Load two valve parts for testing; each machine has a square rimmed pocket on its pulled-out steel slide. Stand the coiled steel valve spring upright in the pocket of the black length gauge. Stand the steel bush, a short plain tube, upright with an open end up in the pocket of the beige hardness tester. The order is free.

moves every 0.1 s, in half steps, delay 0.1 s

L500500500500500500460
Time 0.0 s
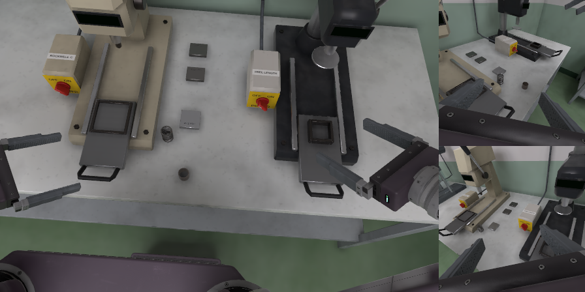C567 R563632311454554571582496557110e553550247 L426658308576548544545510411110e377561276

L510502501497500504460
R498498498 L526508504497502508460
L546514507494504513467
L563522511489504519500
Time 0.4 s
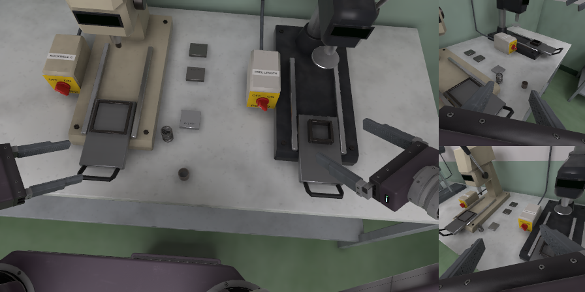C567 R563632311454554571582496557110e553550247 L430659309574552542544510411066e379560278

L577532515487506522500
R502500500 L585540514486506526500
L587546515486506528500
L585550512486506528500
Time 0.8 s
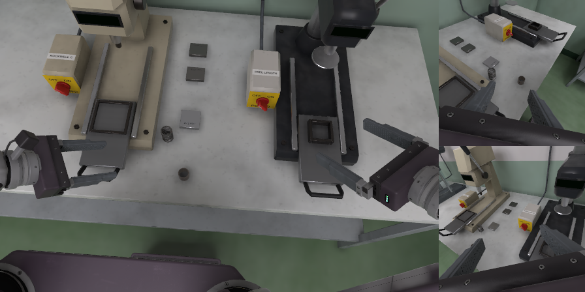C567 R563632311454554571582496557110e552550247 L447667312566568533538508408066e399557287

L583554512486506528500
L579558513486506528500
L575564513486506528500
L569570512486506528500
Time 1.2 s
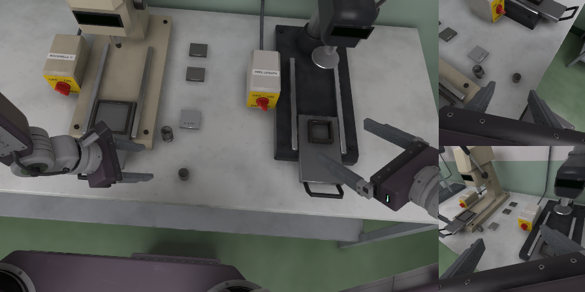C567 R564632311454554571582496557110e553550247 L464679315552583522531505405066e424559291

L559570511486504526500
L547566509489504523500
L533558509491504517500
L523548507494502513500
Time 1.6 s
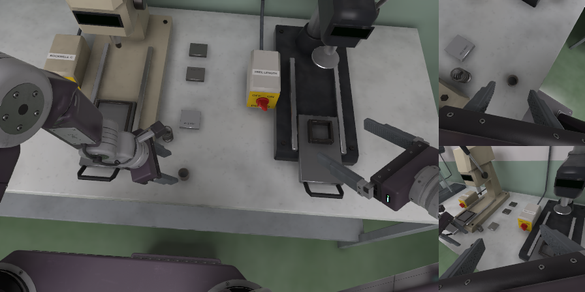C567 R564632311454554571582496557110e552550247 L477694317536593511527501404066e443568293

L513534506
L510522503500500502500
L504512501
hold
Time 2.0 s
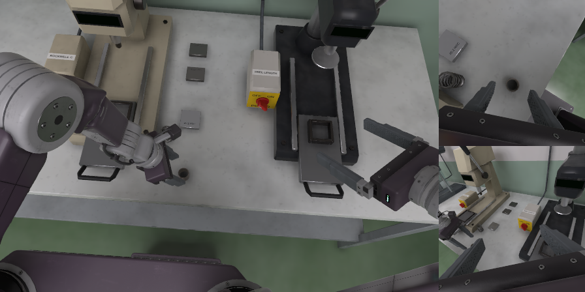C567 R563632311454554571582496557110e552550247 L480701318532594508527500404066e448576295

hold
hold
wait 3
L496496497
hold
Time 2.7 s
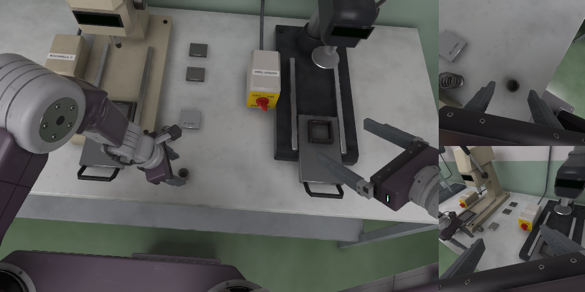C567 R564632311454554571582496557110e553550247 L480701318532594509527500404066e449576295

hold
L500502498
L504516501
L510530501
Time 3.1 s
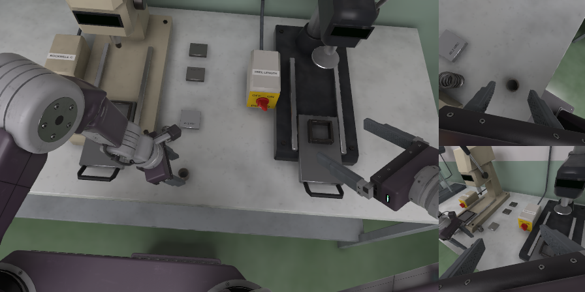C567 R563632311454554571582496557110e553550247 L480701318532594509527500404066e449576295

L514538502
L512540502
L508532503
L506518503
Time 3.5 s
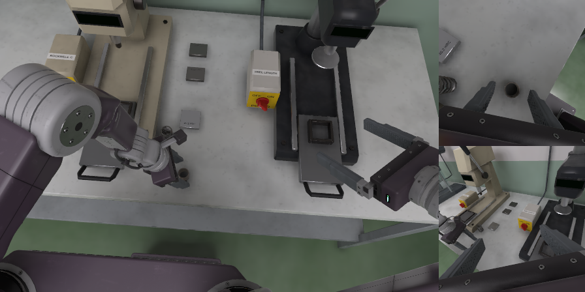C567 R564632311454554571582496557110e553550247 L483709318532594508526500404066e451584297

L502508500
hold
hold
hold
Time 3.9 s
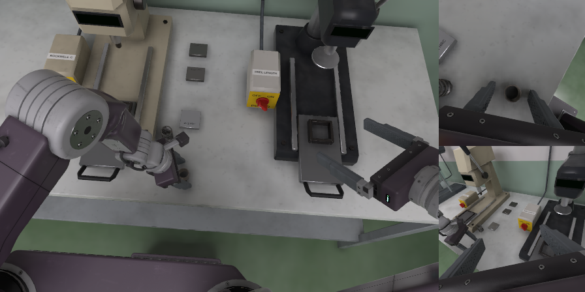C567 R563632311454554571582496557110e553550247 L483712319532594509526500404066e452587298

L498498498500502500460
L498498498500502500460
L498498500500500500460
L498498500500500500460
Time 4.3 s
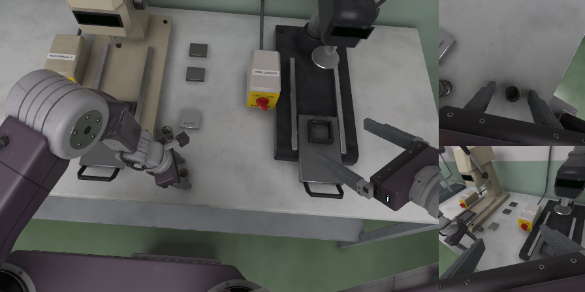C567 R564632311454554571582496557110e553550247 L483712319532594508526500403061e452587298

L498498500500500500470
hold
L498498498
hold
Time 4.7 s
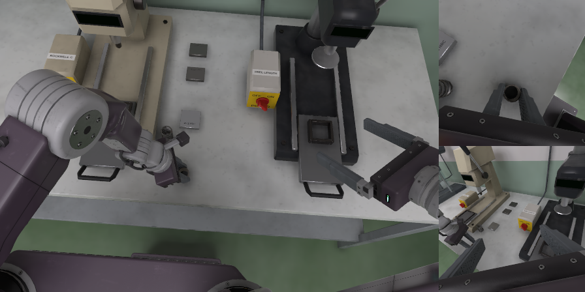C567 R564632311454554571582496557110e553550247 L483712319532594508526500403030e452587298

L498490498
L498474500
L493452503500494500500
L485430508500486500500
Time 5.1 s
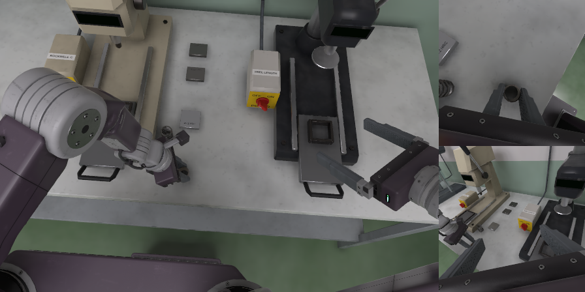C567 R564632311454554571582496557110e553550247 L484710319532594508526500403030e452584297

L467420519500478500500
L444424536500472500500
L426440550500468500500
R496498499 L413458560500466500500
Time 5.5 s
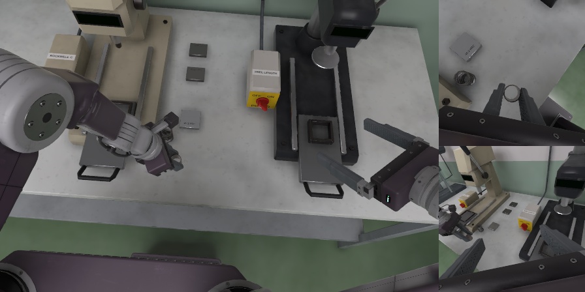C567 R564632311454554571582496557110e553550247 L477694324531594513540500408030e445571294

L408474565500466500500
L405486569500466502500
L403496569500466502500
L403502569502466502500
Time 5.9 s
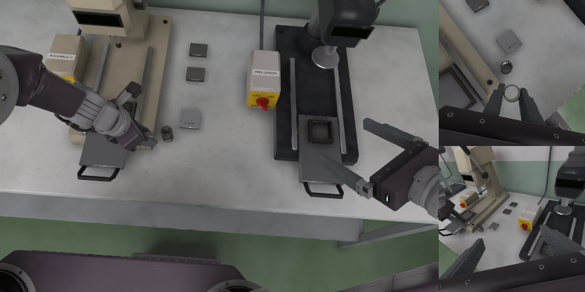C567 R563632311454554571582496557110e553550247 L459688338527594520561499421030e433567296

L410504566502468502500
L419508559502470500500
L433512547502476500500
L446514537502482500500
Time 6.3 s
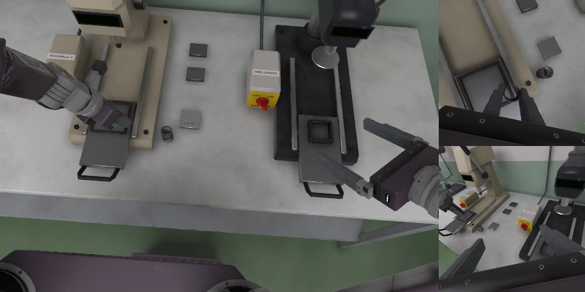C567 R563632311454554571582496557110e553550247 L440689352521594525577499437030e423571300

L462512527502490502500
L475510517
L485506508
L492502503500500500500
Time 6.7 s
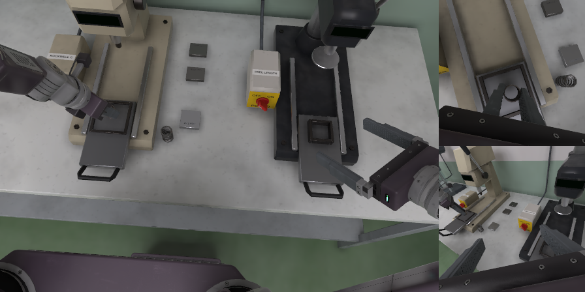C567 R563632311454554571582496557110e553550247 L432692358519594527582500443030e418575303

hold
hold
hold
hold
L499508496
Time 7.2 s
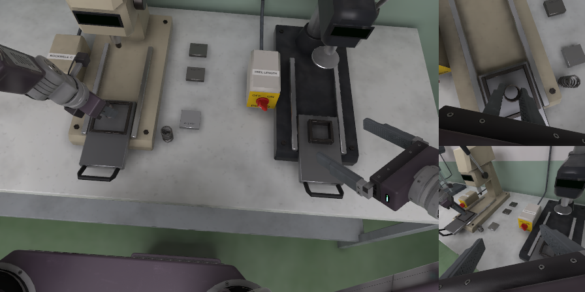C567 R563632311454554571582496557110e553550247 L431693359518594527582500443030e418576303

L499516496
L499518496
L498516498
L498510498
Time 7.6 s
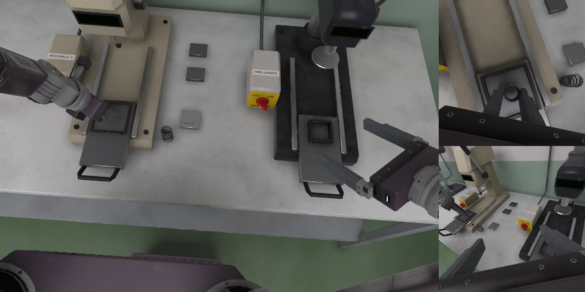C567 R563632311454554571582496557110e553550247 L431695358518594527582500443030e418578304

L498506498
hold
hold
hold
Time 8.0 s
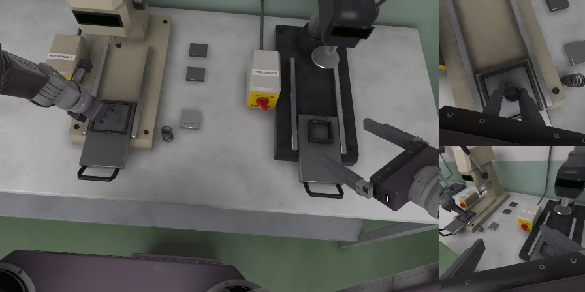C567 R563632311454554571582496557110e553550247 L431697358519594527582500443030e418580304

L498500500500500500527
hold
hold
hold
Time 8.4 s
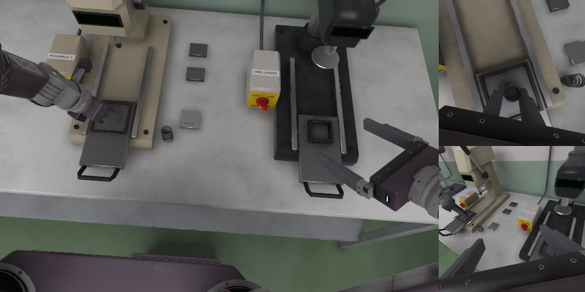C567 R563632311454554571582496557110e553550247 L431697358519594527582500443034e418580305

L498496498
L499482494
L495464491
L490446484
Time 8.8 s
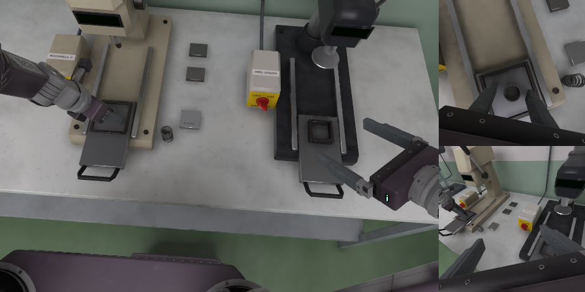C567 R563632311454554571582496557110e553550247 L431696358518594527582500443057e418578304

L485430478
L478420469
L473418462
L472428458
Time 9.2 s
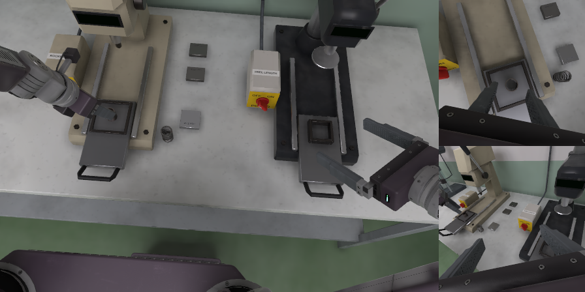C567 R563632311454554571582496557110e553550247 L428682354518594528582501443057e416566297

L471440460
L477456466
L481472475
L490486484
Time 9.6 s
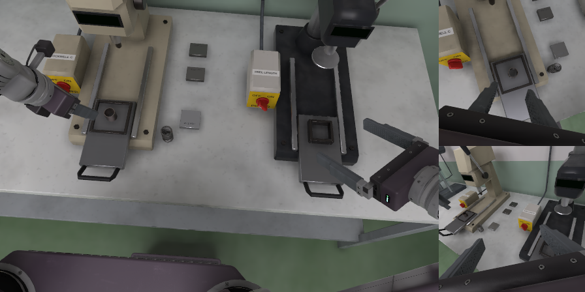C567 R563632311454554571582496557110e553550247 L423669346519594528582501443057e413555288

hold
L498500498
hold
R496498499500500500460
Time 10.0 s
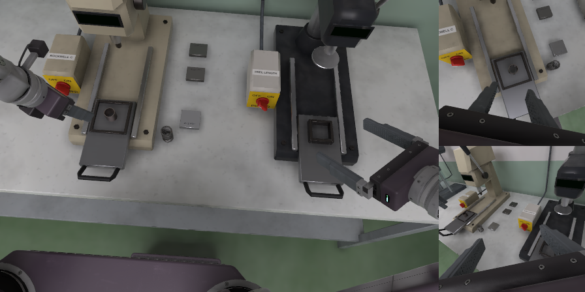C567 R563632311454554571582496557110e553550247 L422667345519594527582500443057e413553286

R481502503498498498460
R464506511497494495460
R445514520493490491477
R430520526492488489500
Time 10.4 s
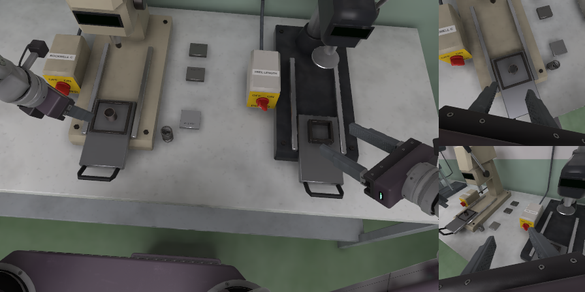C567 R560633312453555569581495558065e551549248 L422667345518594527582500443057e413554286

R417528530490486488500
R410534534490484488500
R408538535490484486500
R408542533490484486500
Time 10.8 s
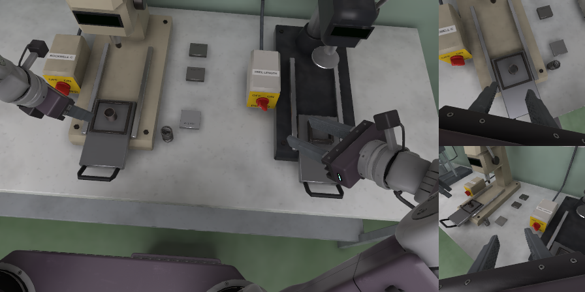C567 R543639319452564560574494567051e543547254 L422667345518594527582500443057e413554286

R411544532490484486500
R413546532488484486500
R413548532488484486500
R415550532490484486500
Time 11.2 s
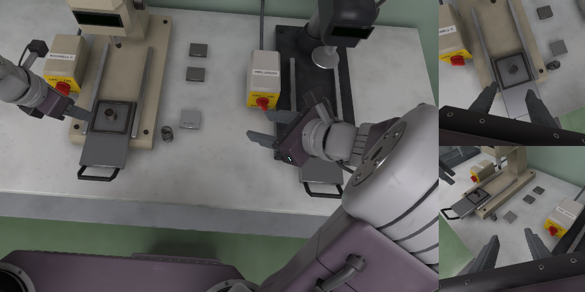C567 R524649327452573548565493576051e535547264 L422667345518594527582500443057e413554286

R417552532490484486500
R417554532490484486500
R419558531490486486500
R421560531490486488500
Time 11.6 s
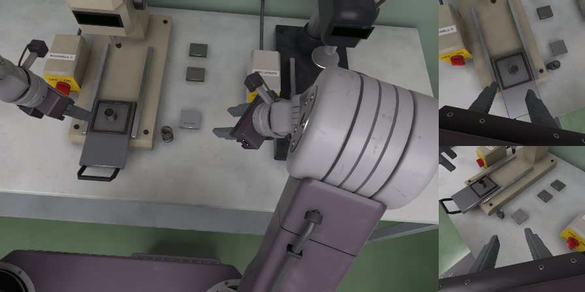C567 R506661334455582536554494584051e526552276 L422667345518594527582500443057e413553286

R423562531490484488500
R425564530492484487500 L500498498
R427566528492484487500
R432568526490486486500
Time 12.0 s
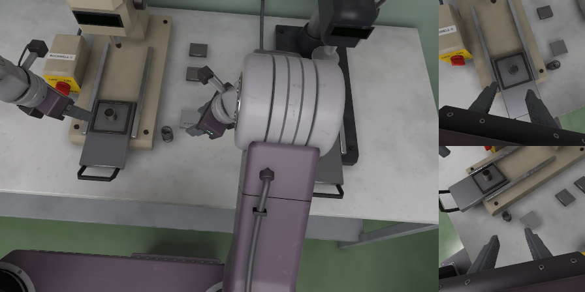C567 R490674341459588523543496590051e515562288 L422667345518594527582500443057e413553286

R440568524492486489500
R451562519493488491500
R464552513497494493500
R475542508498498498500
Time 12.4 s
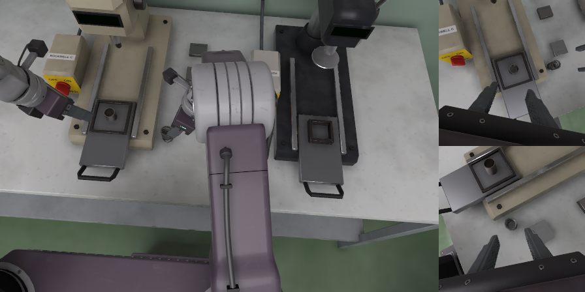C567 R477689346465593512533500594051e505577296 L422667345519594527582500443057e413553286

R485530504
R493520503502500500500
R498510502
hold
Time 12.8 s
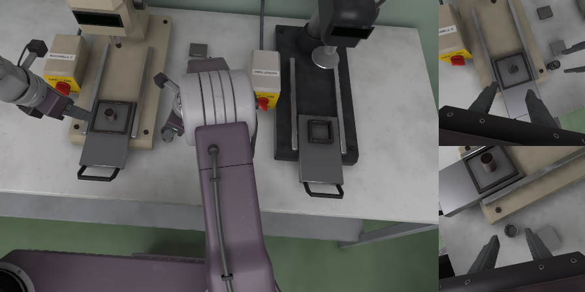C567 R473696348466594511532500595051e501584299 L422667345519594527582500443057e413553286

R500498498
hold
R500500498
R494516499
R488532500
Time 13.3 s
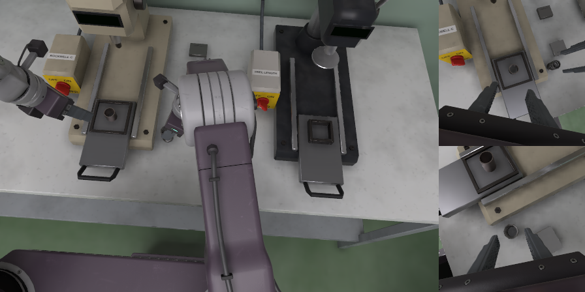C567 R473697348466593512532500595051e501584299 L422667345519594527582500443057e413553286

R484542502
R483544504500500500500
R487534504
R494522501
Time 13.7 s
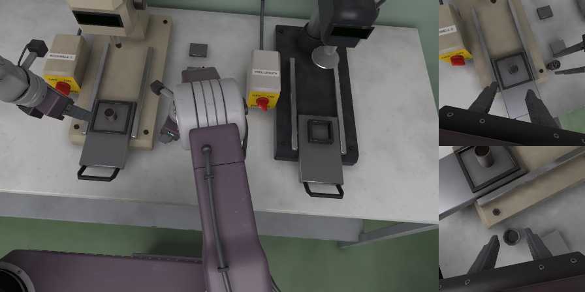C567 R469705349467594511532500595051e499592301 L422667345519594527582500443057e413553286

R498510500
hold
hold
hold
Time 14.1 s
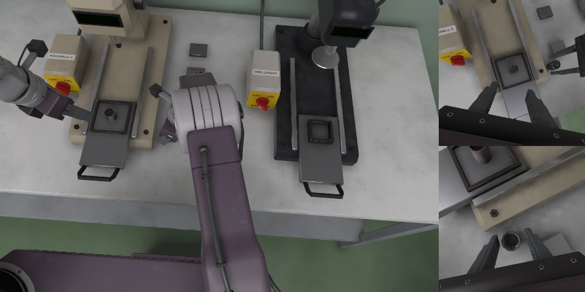C567 R468708349466594511532500595051e498595301 L422667345519594527582500443057e413553286

hold
R501496496
hold
hold
R502498498
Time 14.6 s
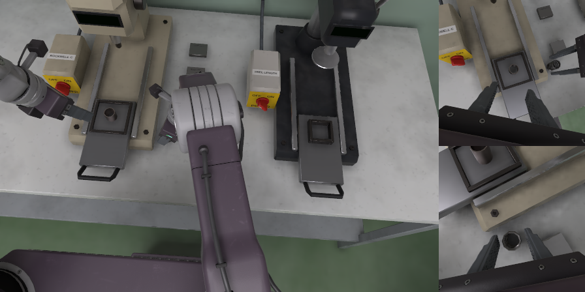C567 R468708349466594512532500595051e498595301 L422667345519594527582500443057e413553286

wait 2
R500498498500500500460
R500498498500500500460
R500498498500500500460
R500498498500500500468
hold
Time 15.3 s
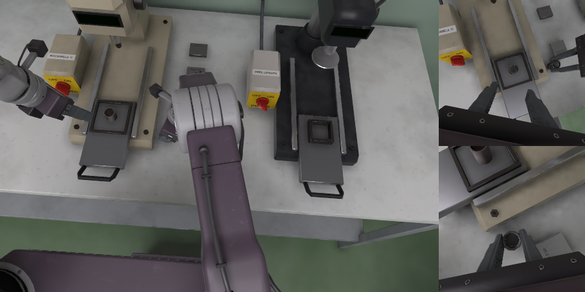C567 R468708349467594511532500595032e498595301 L422667345519594527582500443057e413553286

hold
R503490496
R503474496
R510452497500502500500
R521432497500508500500
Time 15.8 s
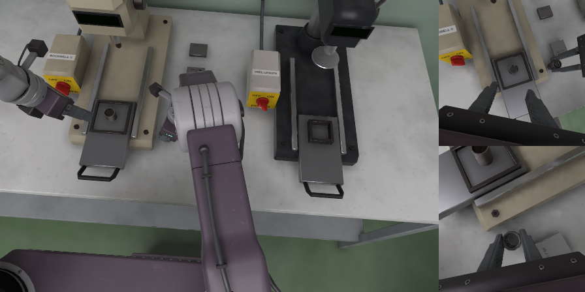C567 R468706349467594512532500595032e499593301 L422667345519594527582500443057e413553286

R541422498500516500500
R565424499500528500500
R585436498498536500500
R599452498498538500500
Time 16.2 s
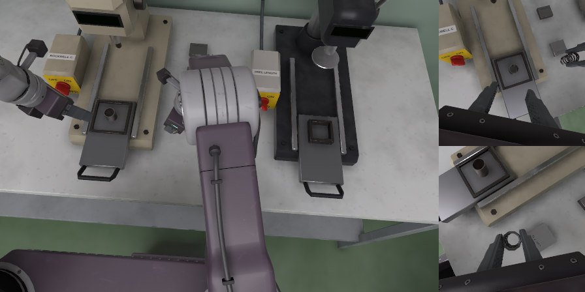C567 R477691349468593516543499590032e503578297 L422667345519594527582500443057e413553286

R609466498498538500500
R611476498500538500500
R613484498500538500500
R613488498498538498500
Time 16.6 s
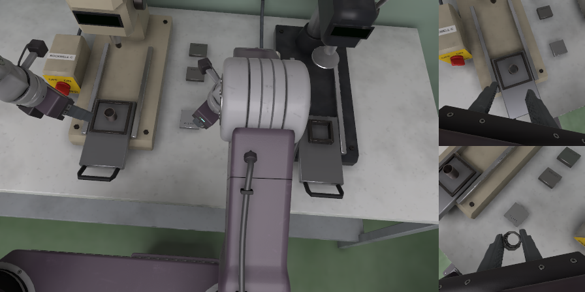C567 R498683349473593524566500575032e515569293 L422667345519594527582500443057e413553286

R614492496498540498500
R614494496500540498500
R616496496500538498500
R616500496500538498500
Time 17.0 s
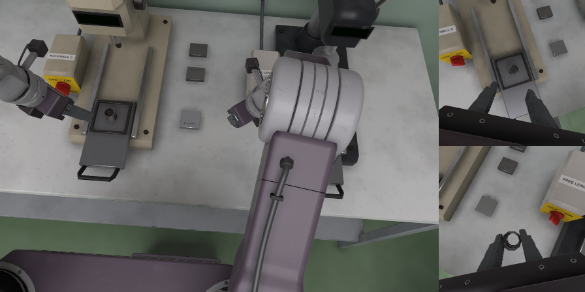C567 R522681349481593530585500553032e526567290 L422667345519594527582500443057e413553286

R616502496500540498500
R616502496500540500500
R614504496500538500500
R614506496500538498500
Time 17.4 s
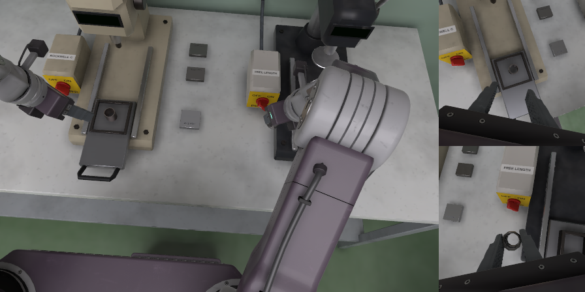C567 R546681349489593534596501528032e536569287 L422667345519594527582500443057e413553286

R608508495498538498500
R598510496500534498500
R579510495500524498500
R563510497500514498500
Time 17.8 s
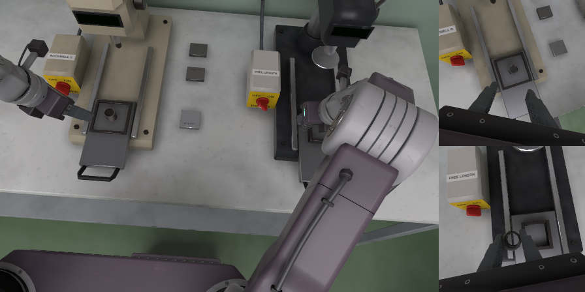C567 R569683348498593535600501502032e545574285 L422667345519594527582500443057e413553286

R545508498
R529508498500502498500
R516504498
hold
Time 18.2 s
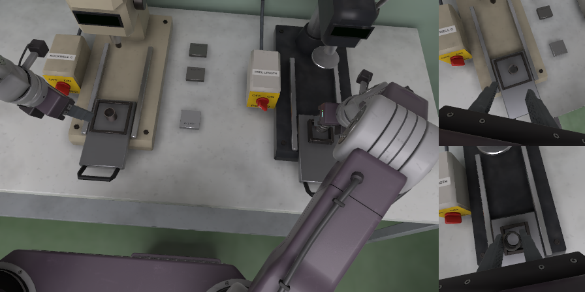C567 R579686348501594535600501495032e550579285 L422667345519594527582500443057e413553286

hold
hold
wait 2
R496498497
hold
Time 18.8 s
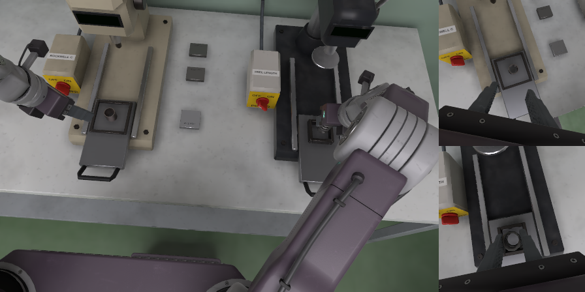C567 R580686348502594535600500495032e550580285 L422667345519594527582500443057e413553286

R496496497
hold
hold
R500514498
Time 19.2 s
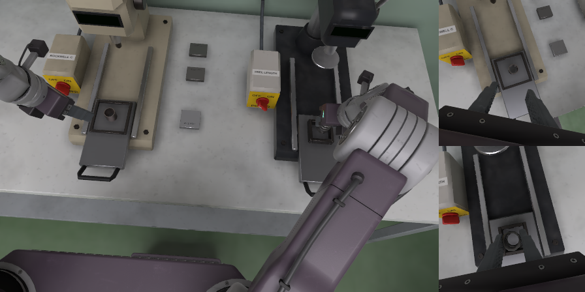C567 R580686348502594535600500495032e550580285 L422667345519594527582500443057e413553286

R500528498
R500530498
R500524498
R498516498
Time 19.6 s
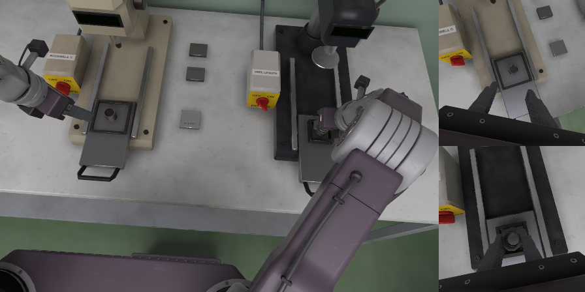C567 R580691348501594535600500495032e551583286 L422667345518594527582500443057e413553286

R498508498
hold
hold
R498502498
hold
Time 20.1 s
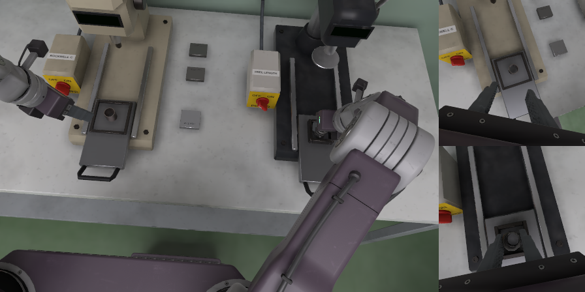C567 R580693348502593536600500495032e552585286 L422667345519594527582500443057e413553286

R498498498
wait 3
R500498498500500500524
hold
hold
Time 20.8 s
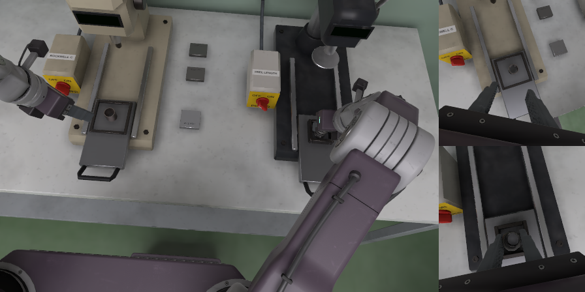C567 R580693348501594535600500495037e552585286 L422667345519594527582500443057e413553286

hold
hold
R497486495
R497470492
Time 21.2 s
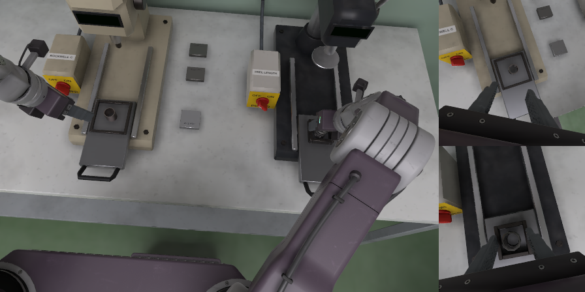C567 R580693348501594535600500495056e552585286 L422667345518594527582500443057e413553286

R496450483
R497432475
R497420465
R496416455
